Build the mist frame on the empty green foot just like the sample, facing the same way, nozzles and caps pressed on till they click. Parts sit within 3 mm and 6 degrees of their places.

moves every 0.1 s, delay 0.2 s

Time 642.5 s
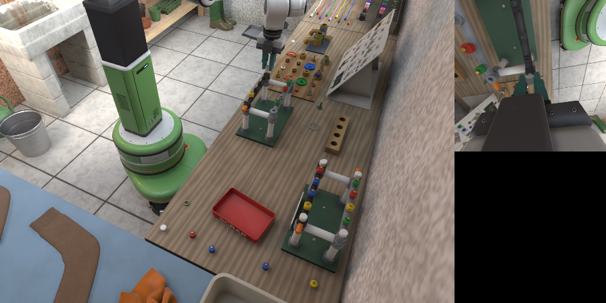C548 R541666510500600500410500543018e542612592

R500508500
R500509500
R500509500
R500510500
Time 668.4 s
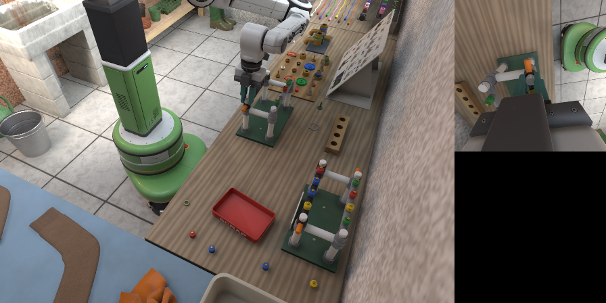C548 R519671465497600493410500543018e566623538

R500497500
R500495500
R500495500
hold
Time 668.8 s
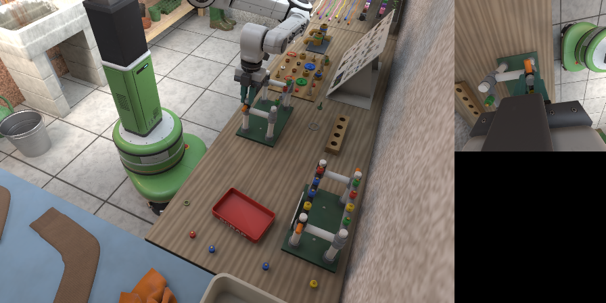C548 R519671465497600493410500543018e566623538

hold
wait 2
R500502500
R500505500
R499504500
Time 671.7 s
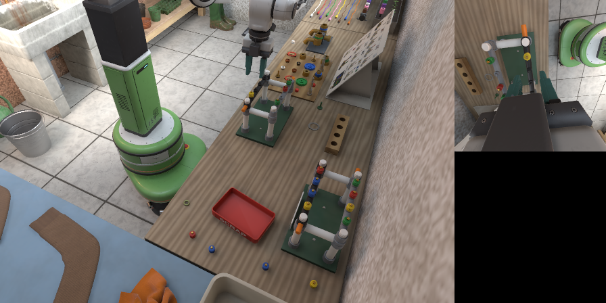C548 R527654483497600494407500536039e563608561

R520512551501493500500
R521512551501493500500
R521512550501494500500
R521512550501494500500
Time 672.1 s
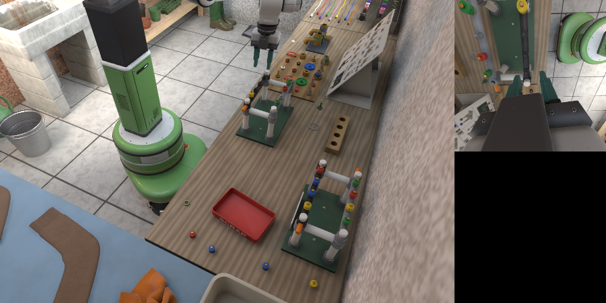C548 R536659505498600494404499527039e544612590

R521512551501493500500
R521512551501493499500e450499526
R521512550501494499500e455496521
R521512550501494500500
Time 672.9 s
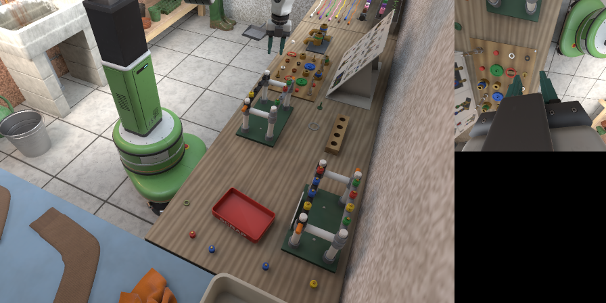C548 R553670549498600496400499509039e503613615

R521512550501494499500e485505502
R521512550501494500500e490509500
R521512550501493500500e494506500
R520512550501493500500e498502500
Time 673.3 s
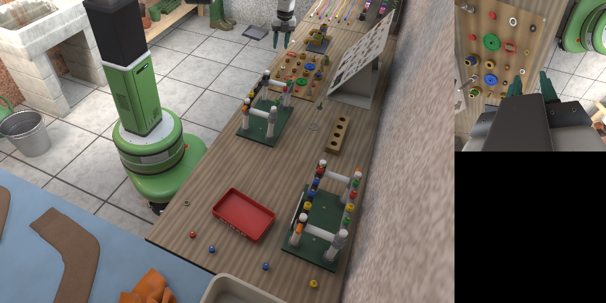C548 R563676573499600497400499498039e492616617

R521512550501494499500e503501499
R521512550501494499500
R521512550502494500500
R521512550502494500500
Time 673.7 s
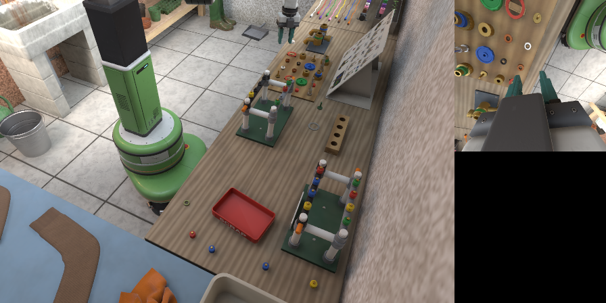C548 R571681592499600497401499490039e492616617

R522512550501493499500
R522512550501493499500e521500495
R522512550501494499500e526499493
R522511550502494499500e530501490
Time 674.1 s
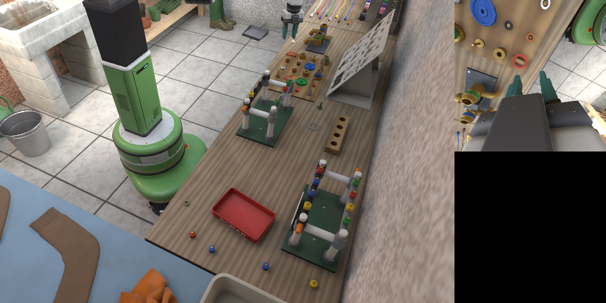C548 R580686614499600498402499480039e498618616

R521513548501494500500e536503485
R519516542501495500500e539504482
R516518534501495499500e538505480
R511517521e530505483
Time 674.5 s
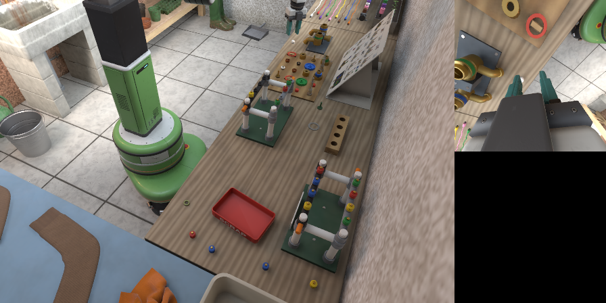C548 R588691636499600499404499471039e511618611

R506515508
R503510501501500500500
R502504500
R501501500
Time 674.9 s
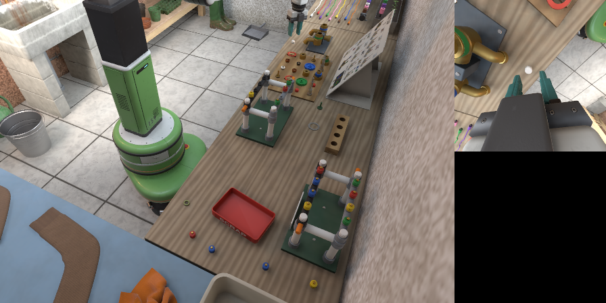C548 R592698646500600499406500467039e524621604

hold
hold
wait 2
R500504500
R501509500
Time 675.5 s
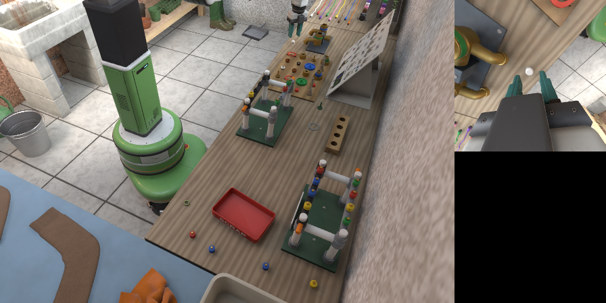C548 R593700646500600500406500467039e525621604

R501516500
R500520500
R500518500
R500511500
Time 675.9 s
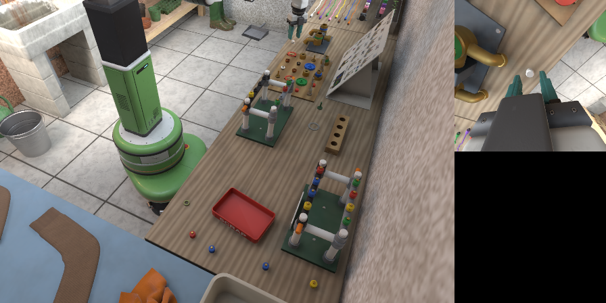C548 R593703646500600500406500467039e527623601

R500506500
hold
hold
hold
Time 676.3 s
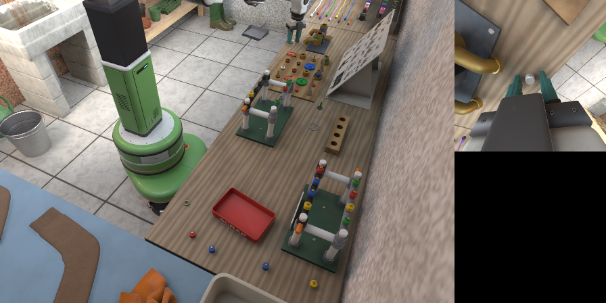C548 R593709646500600500406500467039e531625598

R500500500
R500500500500500500461
hold
hold
hold
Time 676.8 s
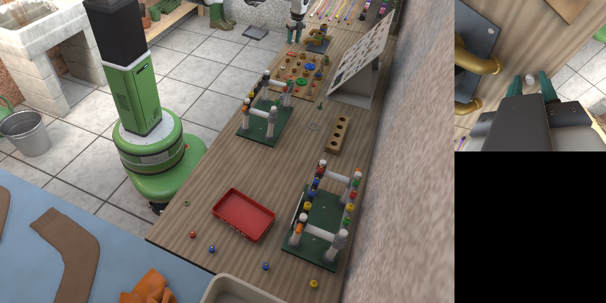C548 R593709646500600500406500467039e531625597

hold
hold
R500498500
R500493500
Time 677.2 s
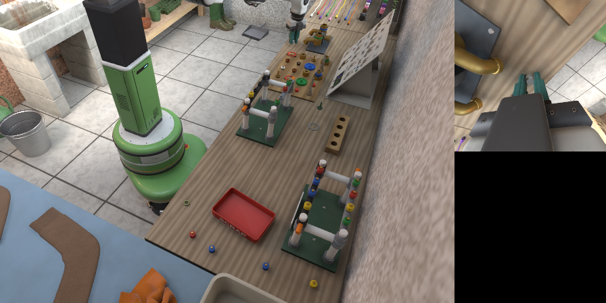C548 R593709646500600500406500467018e531625597

R500486499
R499476493500501500500
R497468485500502500500
R493470473500504500500e462488525
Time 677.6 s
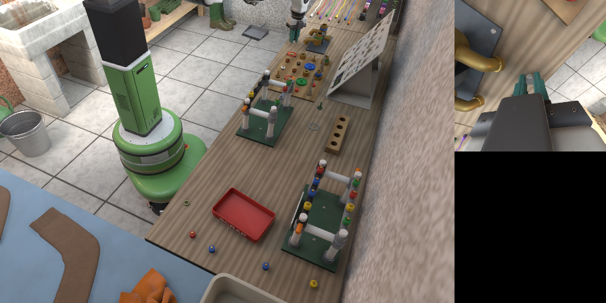C548 R593707646500600500406500467018e529624600

R491477461499506500500e465490521
R490484452499507500500
R489486449499508500500
R489487448499508501500
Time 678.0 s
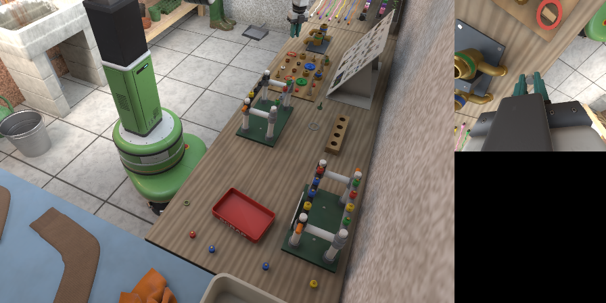C548 R590694633500600501403500474018e510620611

R489487448499508501500
R490487447499508500500e491496504
R490487447499508500500e495494503
R489487448500508501500e498494502
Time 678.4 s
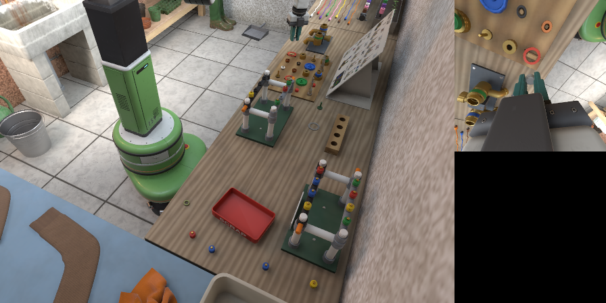C548 R586689614500600500401500484018e504619614

R489488448500508501500e502497500
R490488448499508500500e505497499
R490487448499508500500
R490487448499508500500
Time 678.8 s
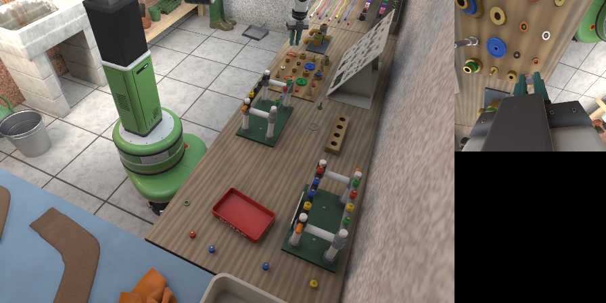C548 R582684591500600501400500495018e503617615

R490487448500508500500
R489487448500508501500
R490487449500508501500e524494492
R490487449499508500500
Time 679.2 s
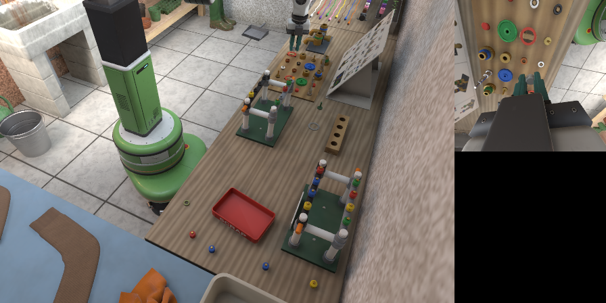C548 R578679569501600500400501507018e508616613

R489487449499508500500
R489488448499508500500
R489488449500508501500
R489487449500508501500e536495478
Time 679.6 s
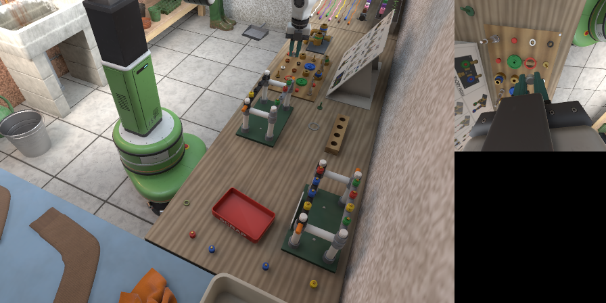C548 R573673547500600500402500519018e518615609

R490487449500508500500e537494475
R490487448500508500500e538495471
R489488449499508500500e537496466
R490488453499507500500
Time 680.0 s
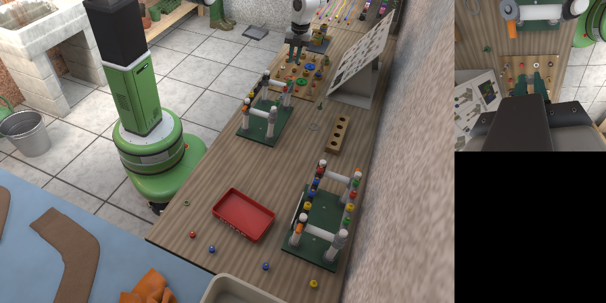C548 R569668525500600500405500531018e533613600

R491489457500506500500
R493492468500505500500
R496495480500503500500
R498497491
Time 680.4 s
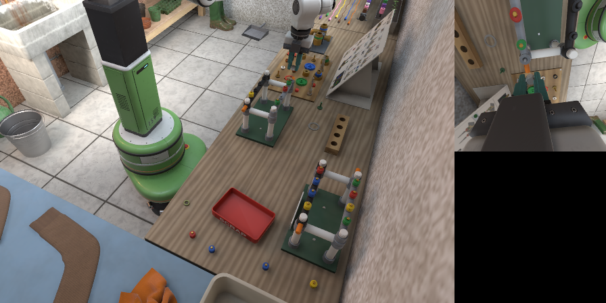C548 R565663505500600500408500540018e548611585

R499499496500501500500
hold
hold
hold
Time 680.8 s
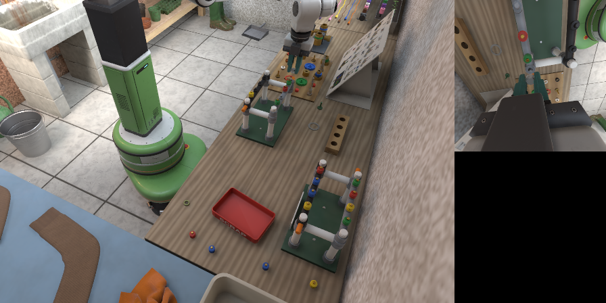C548 R564662499500600500410500543018e552611581

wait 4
R500503500
R500506500
R500509501
R499511501
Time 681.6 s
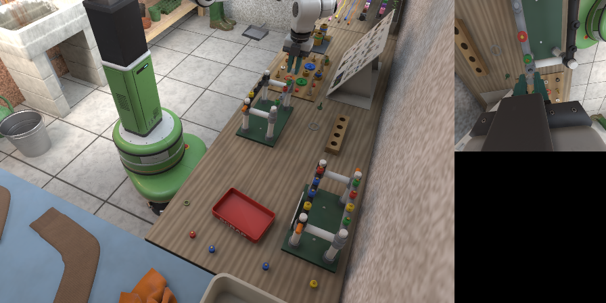C548 R564663499500600500410500543018e552611581

R499511500
R500510500
R500508500
R500508500
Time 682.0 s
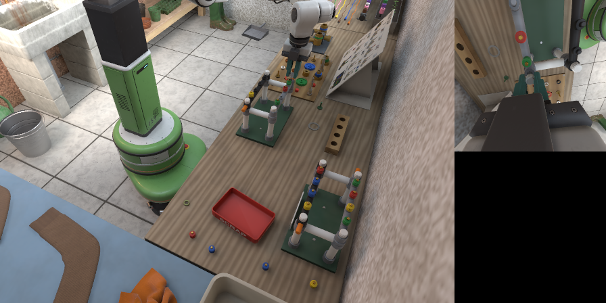C548 R564668500500600500410500543018e551615581

R500509500
R500510500e499502501
R500509500
R500512500
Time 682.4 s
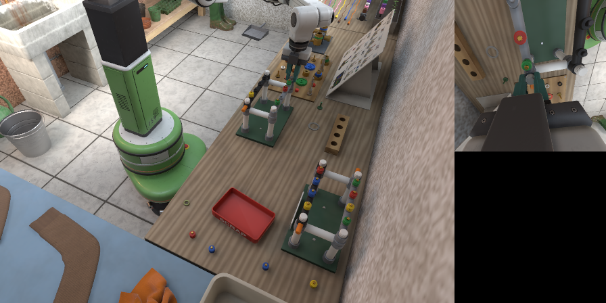C548 R564671499500600500410500543018e551616581

R500512500500500500500
hold
R500506501
R500502501
R500499500
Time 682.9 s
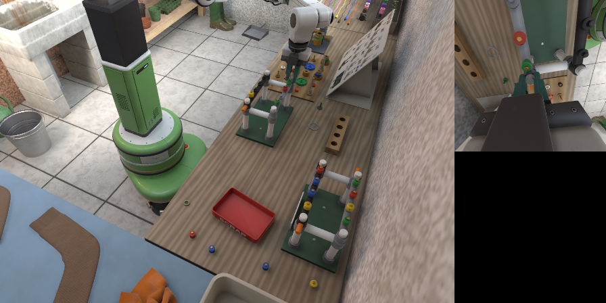C548 R564671499500600499410500544018e550616581

R500497500
hold
R500497500
hold
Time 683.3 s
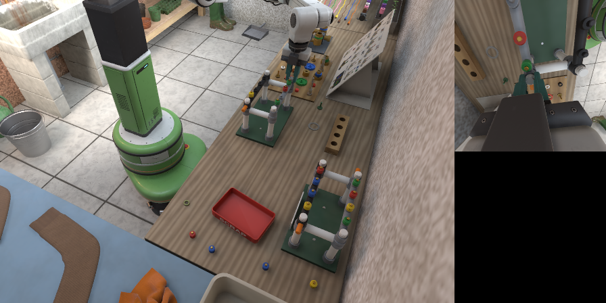C548 R564671500500600500410500543018e551616581

hold
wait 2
R499502500
R499504500
hold
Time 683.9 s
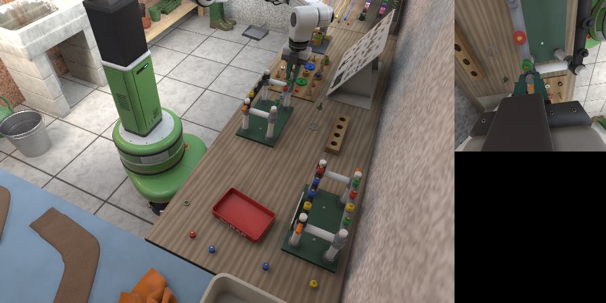C548 R564670500500600500410500543018e551616581

R500501500
hold
hold
R500501500500500500521
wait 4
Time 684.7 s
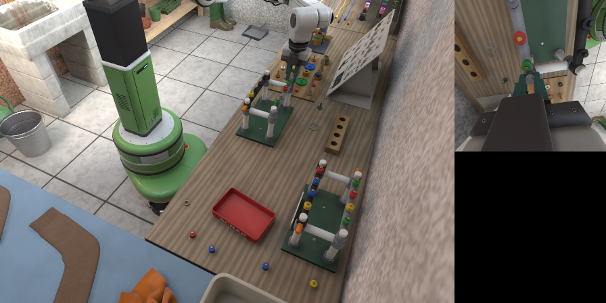C548 R564671499500600500410500544018e550616581

hold
hold
hold
R499496500
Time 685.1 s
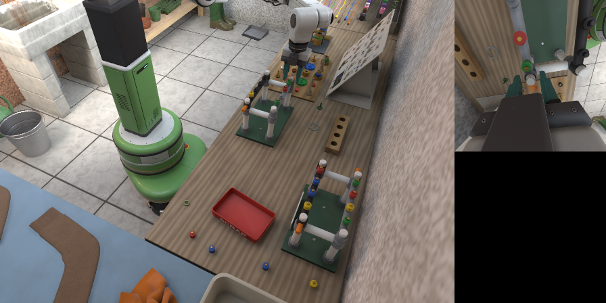C548 R564672500500600500410500543039e550616581

R499490500
R500480500
R501470500
R500468500
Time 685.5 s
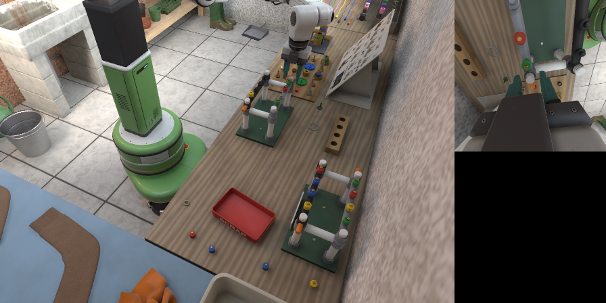C548 R563669499500600500410500543039e551616581

R499475500
R499486500
R500494500
hold
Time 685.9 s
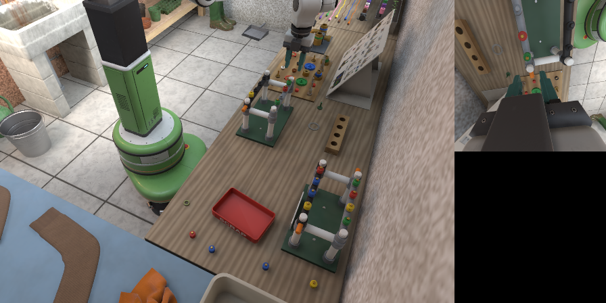C548 R564657500500600500410500543039e552609581

hold
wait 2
Re500509497
hold
Re499509500
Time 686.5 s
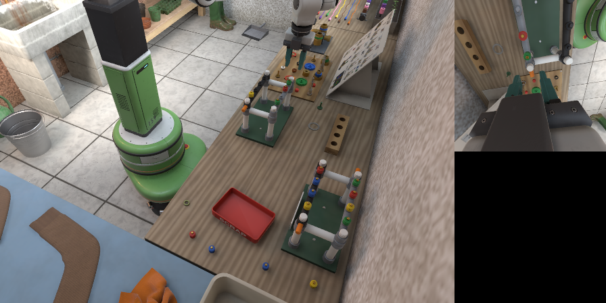C548 R564656500500600500410500543039e552609581

hold
hold
hold
B500497500
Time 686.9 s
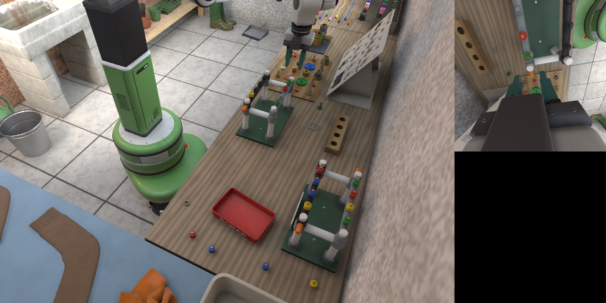C548 R564656500500600499410500543039e552612580

B501489500
B502478500
B503467500
B504458500
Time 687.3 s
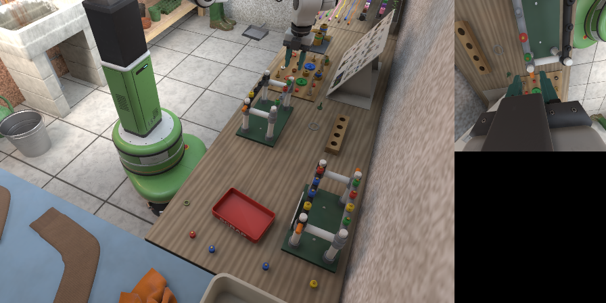C548 R563656498500600499410500543039e551612578

B505450500
B506444500
B506439500
B507436500
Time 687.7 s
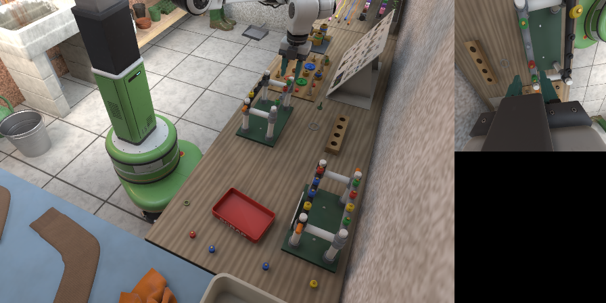C548 R557656481500600499410500543039e545612561

B507436500
B506437500
B506439499
B505444499
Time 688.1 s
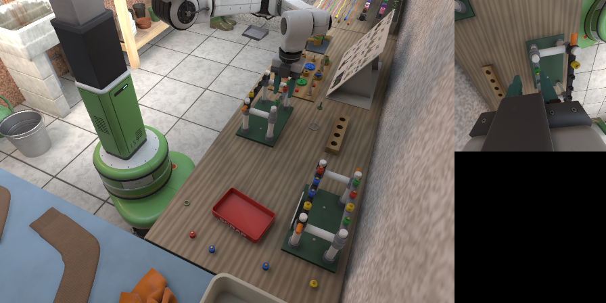C548 R547657454500600500410500544039e536612535

B505451500
B504459500
B503469500
B502479500
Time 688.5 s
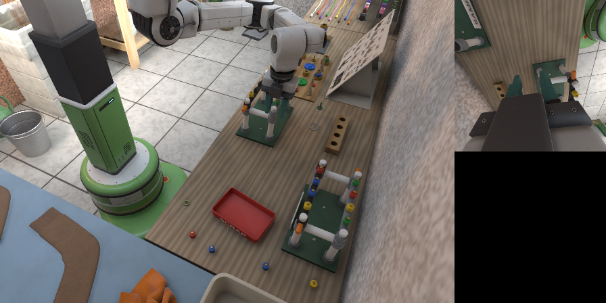C548 R538656430500600500410500544039e527612511

B501490500
hold
hold
hold
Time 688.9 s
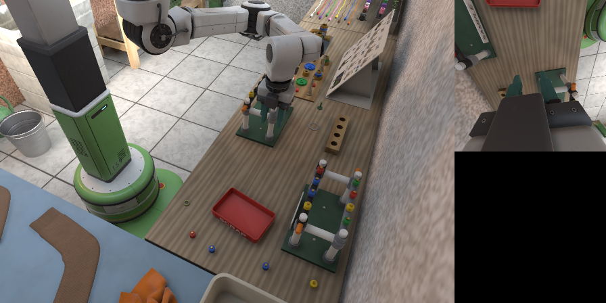C548 R535656421500600500410500544039e524612502

hold
hold
R496502496e503492497
R491506490e506488495
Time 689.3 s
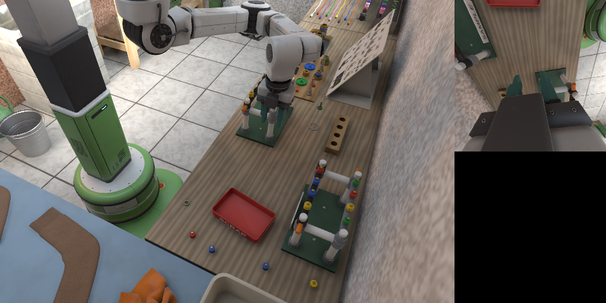C548 R535656421500600500410500544039e524612502

R483512481e510495487
R476517473e514505475
R470521467
R467522464
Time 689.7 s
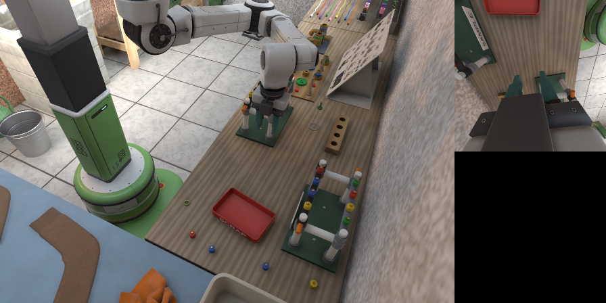C548 R530660415500600500410500544039e526609499

R466523462
R467523462
R467524463
R466524463
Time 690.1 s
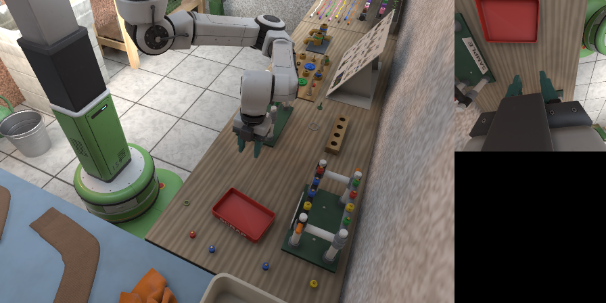C548 R516670400500600500410500544039e533616483

R466523462e504518448
R467523463e500517447
R467523463500500500500e497518448
R466523463e493519449
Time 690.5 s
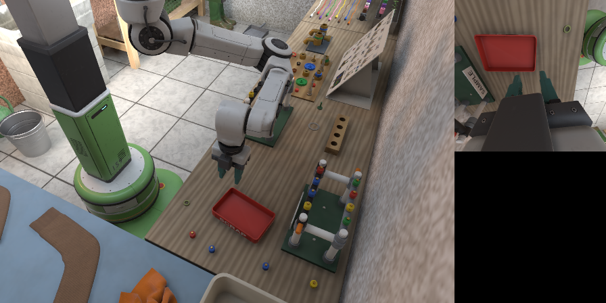C548 R502680384500600500410500544039e536625462

R466523463e489518450
R467523463e486517452
R469522465
R473519469
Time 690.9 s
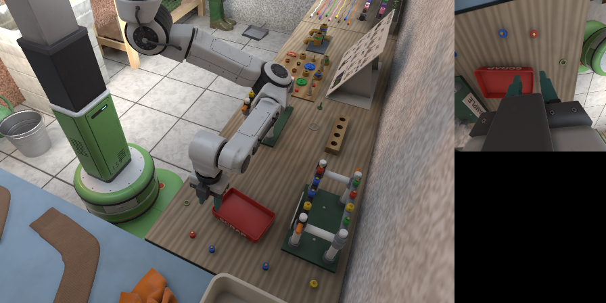C548 R488690368500600500410500544039e534633439

R481513479
R488508488
R495503494
R498501497
